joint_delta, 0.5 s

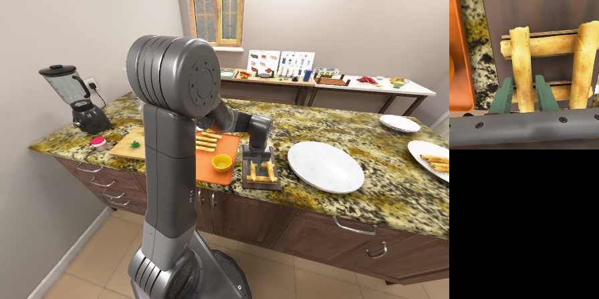R joints 72 30 91 0 59 -25, 139 -453 123, 0 0 -100, -72 -69 0, 31. Torso joints 435. Base. Head -42 42. Camera -108 -58 643, 55 -50 -67, -67 -74 0

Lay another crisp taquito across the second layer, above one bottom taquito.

R498489492502518499500 B500500500
